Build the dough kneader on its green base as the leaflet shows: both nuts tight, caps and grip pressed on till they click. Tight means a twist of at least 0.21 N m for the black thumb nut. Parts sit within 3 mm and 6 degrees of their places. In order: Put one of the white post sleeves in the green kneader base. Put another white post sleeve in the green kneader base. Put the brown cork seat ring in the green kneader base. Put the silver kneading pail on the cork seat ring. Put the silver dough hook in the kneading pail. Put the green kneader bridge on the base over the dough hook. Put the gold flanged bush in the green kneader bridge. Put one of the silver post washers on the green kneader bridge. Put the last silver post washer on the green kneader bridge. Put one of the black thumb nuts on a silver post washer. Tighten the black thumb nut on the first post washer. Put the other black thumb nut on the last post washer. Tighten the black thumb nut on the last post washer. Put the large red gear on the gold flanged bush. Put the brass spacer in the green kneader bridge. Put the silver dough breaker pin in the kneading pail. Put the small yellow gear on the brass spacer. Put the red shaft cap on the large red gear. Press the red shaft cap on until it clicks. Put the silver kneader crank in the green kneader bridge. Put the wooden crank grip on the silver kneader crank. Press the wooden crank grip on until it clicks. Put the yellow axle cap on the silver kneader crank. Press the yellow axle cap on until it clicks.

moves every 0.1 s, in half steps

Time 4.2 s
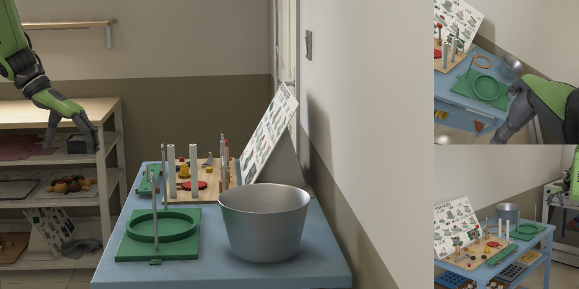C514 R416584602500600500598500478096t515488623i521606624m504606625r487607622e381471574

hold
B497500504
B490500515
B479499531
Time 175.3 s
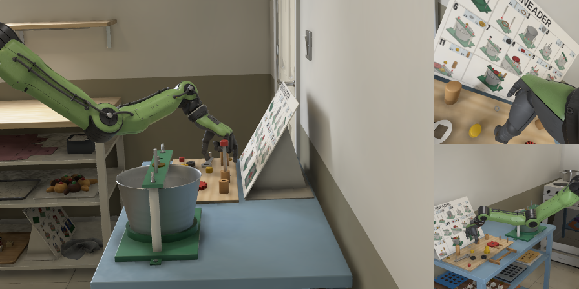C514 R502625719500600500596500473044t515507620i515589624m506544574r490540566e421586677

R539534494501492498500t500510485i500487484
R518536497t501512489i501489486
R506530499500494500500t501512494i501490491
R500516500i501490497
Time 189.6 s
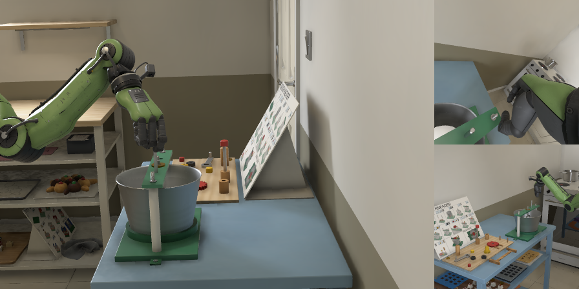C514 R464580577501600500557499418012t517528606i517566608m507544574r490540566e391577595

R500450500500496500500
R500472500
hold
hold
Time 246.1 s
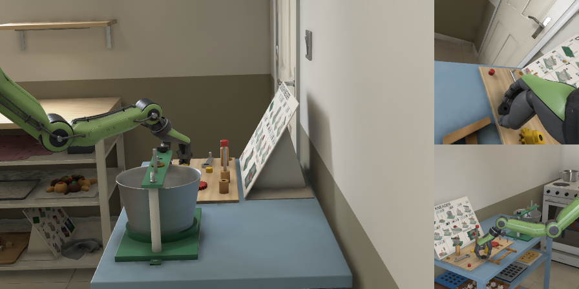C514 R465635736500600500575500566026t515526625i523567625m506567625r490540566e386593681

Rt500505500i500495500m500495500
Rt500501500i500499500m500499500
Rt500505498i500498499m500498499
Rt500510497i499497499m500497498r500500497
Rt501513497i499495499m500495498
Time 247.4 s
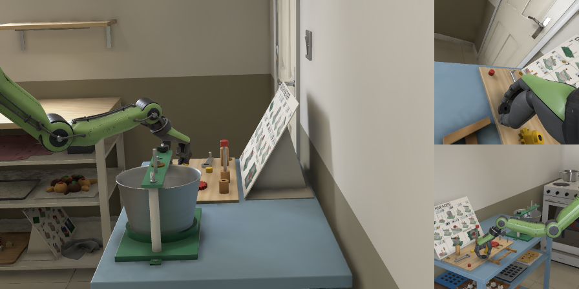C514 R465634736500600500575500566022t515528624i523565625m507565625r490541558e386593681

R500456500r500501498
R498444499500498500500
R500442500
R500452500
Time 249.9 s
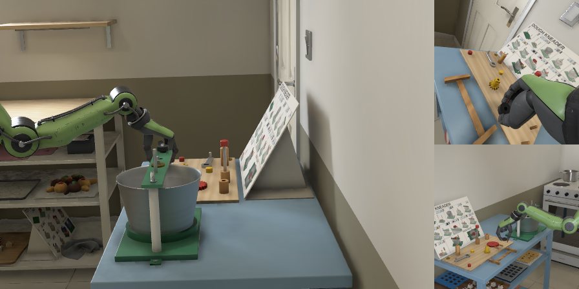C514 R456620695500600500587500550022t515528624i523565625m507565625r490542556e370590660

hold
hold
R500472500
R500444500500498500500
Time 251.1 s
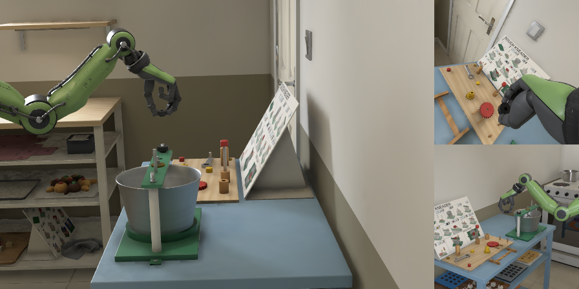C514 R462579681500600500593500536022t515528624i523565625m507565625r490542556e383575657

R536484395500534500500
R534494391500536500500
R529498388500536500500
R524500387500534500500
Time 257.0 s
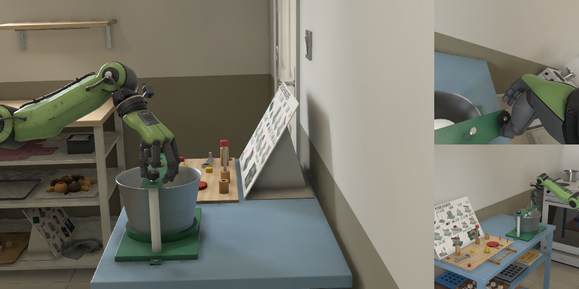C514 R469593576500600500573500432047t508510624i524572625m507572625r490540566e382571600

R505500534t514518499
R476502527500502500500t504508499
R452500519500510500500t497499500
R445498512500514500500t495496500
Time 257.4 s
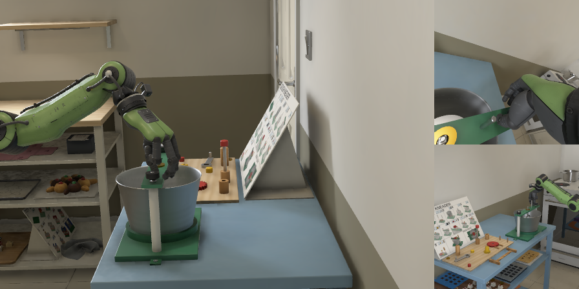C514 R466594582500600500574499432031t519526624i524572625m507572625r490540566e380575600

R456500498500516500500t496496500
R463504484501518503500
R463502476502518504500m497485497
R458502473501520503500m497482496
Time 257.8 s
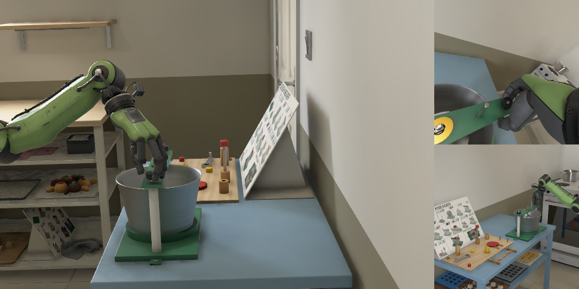C514 R460593579501600499566499425044t515522624i527582626m507581627r490540566e376578597

R462502474501518503500i496487499m499484496
R478502474501516503500i497485498m500497499
R504502472i499492499m501503501
R527502472500498500500i501500500m501505502
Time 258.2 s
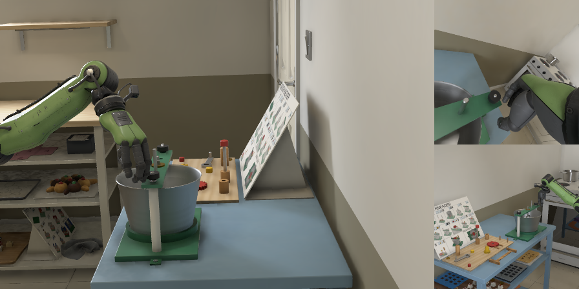C514 R456594574500600500558500418031t515522624i523568624m506568624r490540566e374578593

R543500480500488500500i501503501
R548498492500484500500m500502501
R541498503500482500500
R533500512498484499500
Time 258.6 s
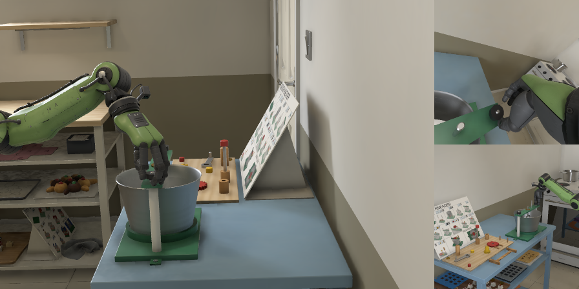C514 R464594571499600500566501425037t512520624i524571625m506571625r490540566e380572596

R530500519499486497500
R532500525501486498500t507505500
R530500531501486498500t512508501
R524500537499488497500t516514501
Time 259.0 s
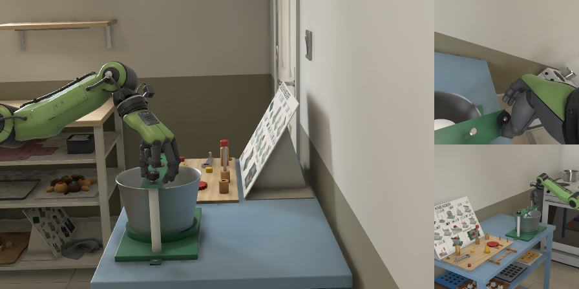C514 R469594576499600500573501432047t508510624i524571625m506572625r490540566e383570600

R503502535t513518500
R476502527500502500500t503507499
R452498519500508500500t497499500
R445498512500514500500t495496500
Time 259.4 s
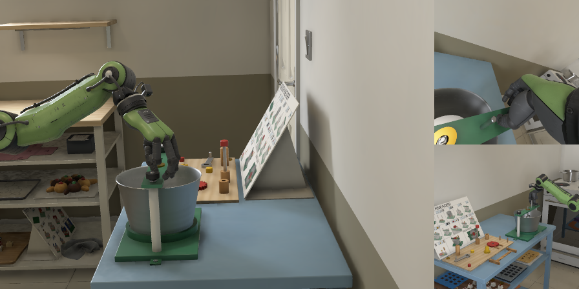C514 R466594582500600500574500432031t519525624i524571625m506572625r490540566e380575600

R456500498500516500500
R463504484501518503500m498491498
R463504476501518503500m497485497
R461504475501518503500m498482496
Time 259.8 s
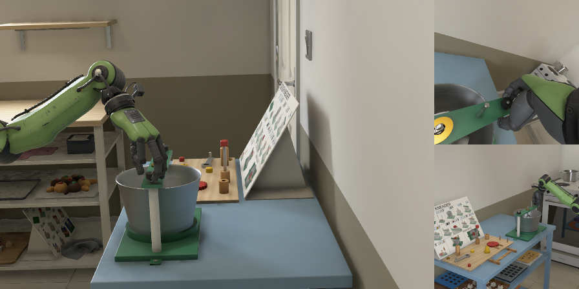C514 R460593579502600499566499425044t515522624i527582626m506580627r490540566e376578597

R471502486501512503500i496488499m500485496
Ri496484498m500498500
Ri498486498m501504501
Ri499488498
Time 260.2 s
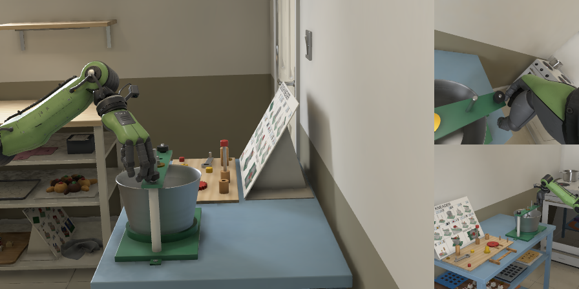C514 R456594577501600499562499421034t515522624i522574625m506569624r490540566e374579595

Rm500503501
R495500497500504500500
R491500485500510500500i501494499
R503500473i501498499
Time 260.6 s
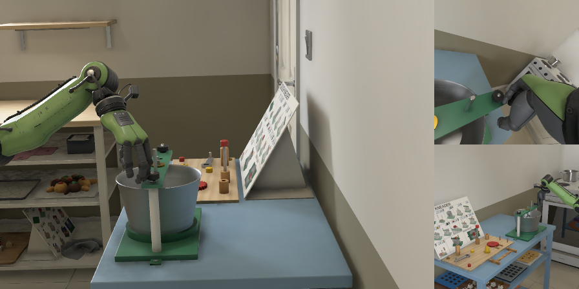C514 R455594576500600500559499419031t515522624i522565624m506572625r490540566e374579594

R523500467500500500500i501505501
R538500477500490500500i501507501
R547498490500484500500
R546498503500482500500
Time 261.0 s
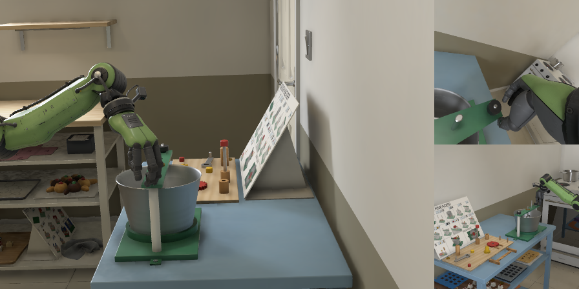C514 R462594571500600500563500422034t515522624i524570625m506572625r490540566e378574595

R536498511500484500500
R530500517500486500500
R530502524501486498500t507505500
R530500531499486497500t511507500
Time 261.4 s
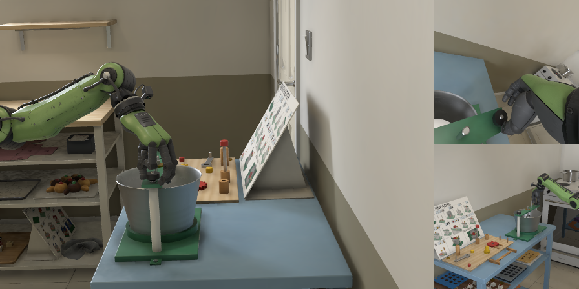C514 R468594573499600500571501430043t503513624i524571625m506572625r490540566e382571598

R527500539499486497500t516511500
R510500537t517518500
R482502529500500500500
R457500520500508500500t499501500
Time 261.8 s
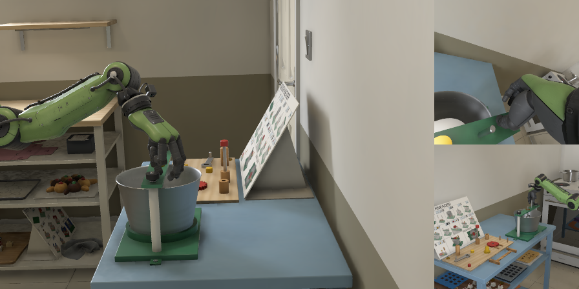C514 R470594581500600499575500434031t520526624i524571625m506572625r490540566e382573601

R444498514500514500500t495497500
R451500502500516500500t495496500
R462504485501518503500
R465504477501518503500m498485497
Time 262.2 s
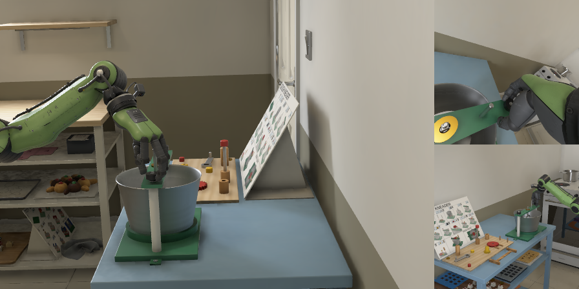C514 R462594581501600499569499427042t516523624i526576625m507585627r490540566e377578598

R460504474501518503500i498496500m499483497
R462502474501518503500i496489499m500484496
R473502476501518503500i496484499m500496499
R498502473i498489499m500503501
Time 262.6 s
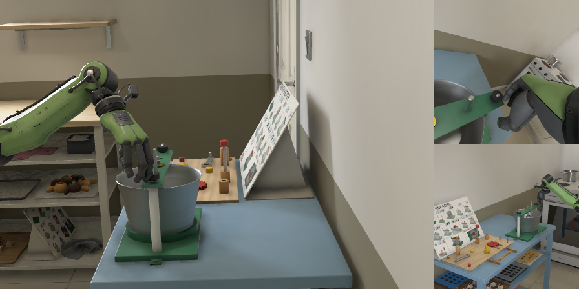C514 R455594575500600500559499419032t515522624i523571625m506566623r490540566e374579594

R524502470500500500500i500499500
R540500478500490500500i501503500m500504501
R547498490500484500500
R544498502500482500500
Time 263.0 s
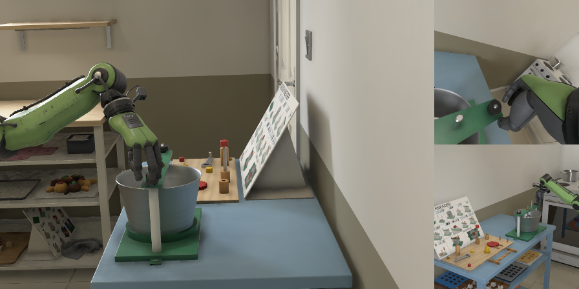C514 R462594571500600500563500422034t515522624i523571625m506572625r490540566e378574595

R534498510500484500500
R530500517501486498500
R530500524499486497500t507504500
R530500531499486497500t511506500
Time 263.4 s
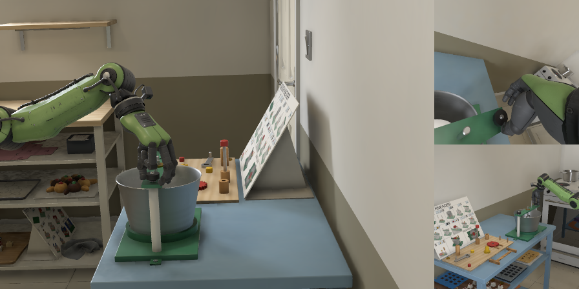C514 R468594573499600500571500430043t504513623i523571625m506572625r490540566e382571598

R527500539499486497500t516511501
R510502537t516517500
R482502529500500500500t506511499
R457500520500508500500t498501500
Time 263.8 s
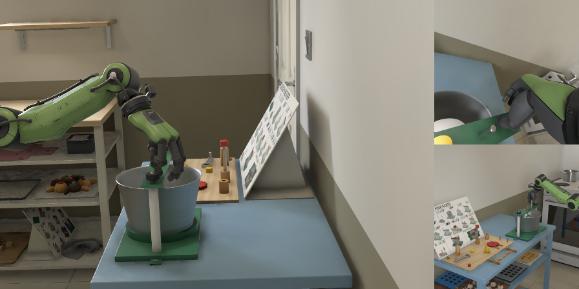C514 R470594581500600499575499434032t520525624i523571625m506572625r490540566e382573601

R445498515500514500500t495497500
R452500500502516501500
R462502485501518503500m499493499
R463502476501518503500m498485498
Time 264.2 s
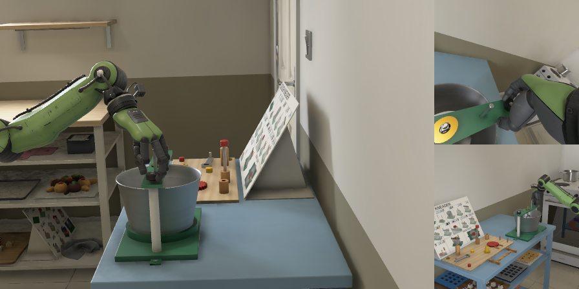C514 R462594581501600499569499427043t516522624i525576625m507584627r490540566e377578598

R460502474501518503500m499483497
R462502474501518503500i497488499m500484496
R473502476501518503500i497485499m500497499
R498502473i498489499m500503501
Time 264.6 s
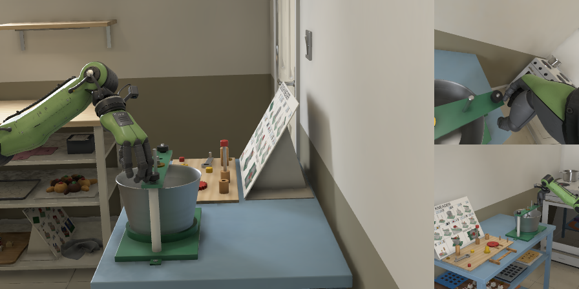C514 R455594575500600500559500419032t515522624i524571625m506567624r490540566e374579594

R524502470500500500500i500499500
R542500479500490500500i501503500m500503501
R545498489500484500500
R533498497500488500500m500501500
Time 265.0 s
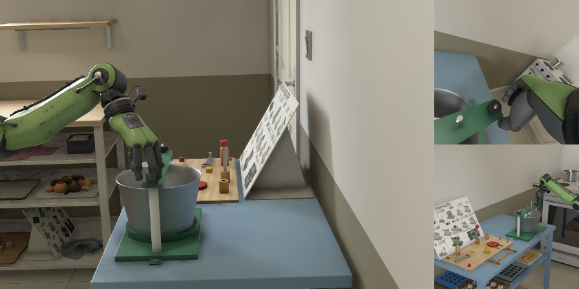C514 R462594571500600500563500422034t515522624i524571625m506571625r490540566e378574595

R514500500
hold
hold
R513500506498494499500
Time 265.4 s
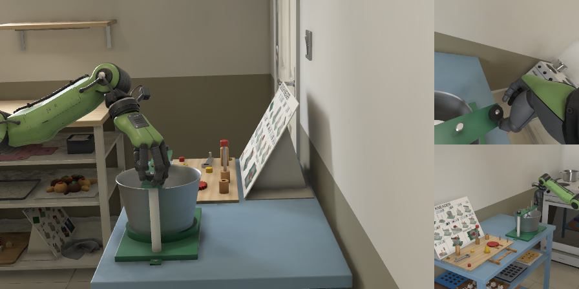C514 R464594571500600500564500424036t514520624i524572625m506572625r490540566e379573596

R525500513498488499500
R530500519500486500500t504503500
R532500525500486500500t508506501i500500501
R529500533501486498500t513508501
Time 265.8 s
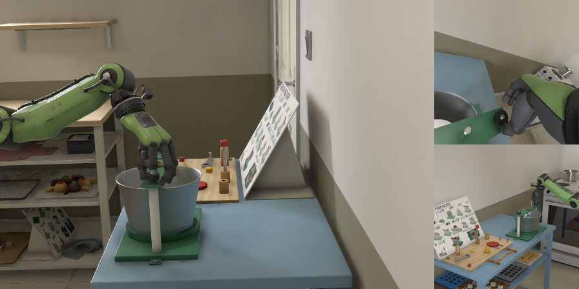C514 R468594573499600500571501430044t503512624i524572625m506572625r490540566e382571598

R526500538499488497500t517514500
R506502535t515519499
R477502525500502500500t504508499
R452500519500508500500t497499500
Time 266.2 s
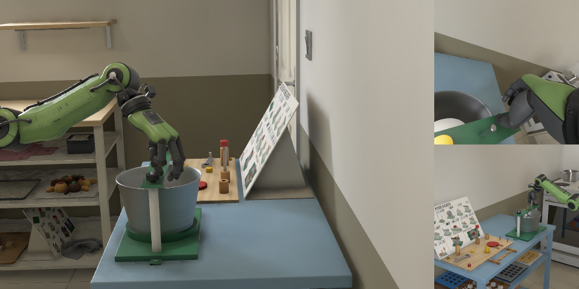C514 R469595581500600500575500434030t521527624i524572626m506572625r490540566e382574601

R445498512500514500500t495495500
R455500500500516500500t495495500
R463504484501518503500
R463504476502518504500m498485497
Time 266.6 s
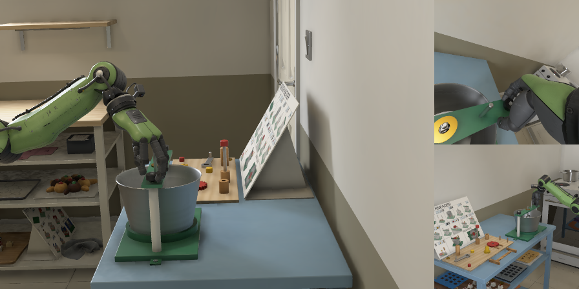C514 R462594581502600499568498427044t515522624i526577626m507584627r490540566e376578598

R460504474502518504500i497494499m498482497
R464502475501518503500i496487498m499485497
R478502474501516503500i496484498m500497500
R504500472m501503501
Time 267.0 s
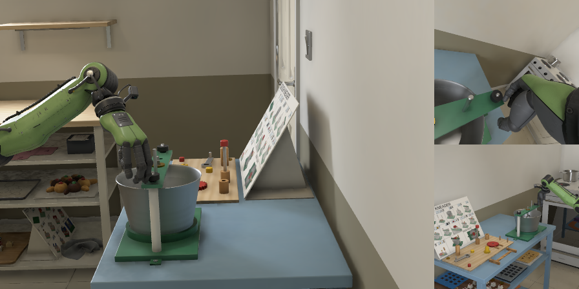C514 R455594575500600500559500419032t515521624i523570625m505566624r490540566e374579594

R528500471500498500500i501500500m501506501
R542500479500488500500i501503501
R546500491500484500500i501504501
R542500505500482500500
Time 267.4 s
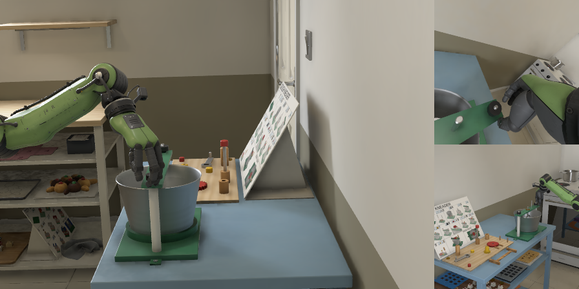C514 R463594571500600500563500422035t515522624i523571625m506572625r490540566e378574595

R535500513498484499500
R530498519499486497500
R530500524499486497500t508505501
R530500531501486498500t512508501
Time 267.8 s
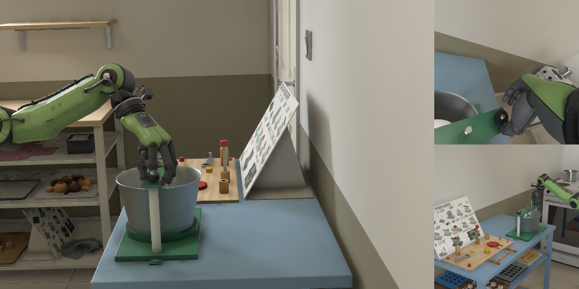C514 R468594573499600500571500430045t504512624i524572626m506572625r490540566e382571598

R526500538501488498500t516513501
R503502535t515518500
R476502527500502500500t504508499
R452500519500508500500t497500500
